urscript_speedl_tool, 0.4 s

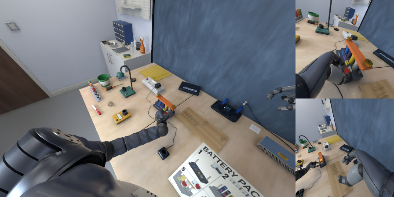R 525 306 279, -66 74 9, 14 0 99, 46, tips 15 16 124, 23 77 126, 6 77 126, -10 40 66, -21 39 59. L 142 637 461, 63 58 52, 64 0 -77, 9, tips 14 -30 124, 15 -63 125, 7 -45 63, -10 -43 56, -22 -42 51. Base. Head 29 46. Camera 687, 0 72 70, 100 0 0

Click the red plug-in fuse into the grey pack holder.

speedl(in_tool([0.000, 0.000, 0.000, 0.00, 0.00, 0.00]), a=5) # right
rq_move(134) # right
set_thumb([0.000, 0.000, 0.000]) # right
set_index([0.000, 0.000, 0.000]) # right
set_middle([0.000, 0.000, 0.000]) # right
set_ring([0.000, 0.000, 0.000]) # right
set_little([0.000, 0.000, 0.000]) # right
speedl(in_tool([0.003, -0.009, -0.004, -0.23, 0.28, -0.34]), a=5) # left
rq_move(255) # left
set_thumb([0.000, 0.000, 0.000]) # left
set_index([0.000, 0.000, 0.000]) # left
set_middle([0.000, 0.000, 0.000]) # left
set_ring([0.000, 0.000, 0.000]) # left
set_little([0.000, 0.000, 0.000]) # left
set_base([0.000, 0.000, 0.000])
set_head([0.00, 0.00])
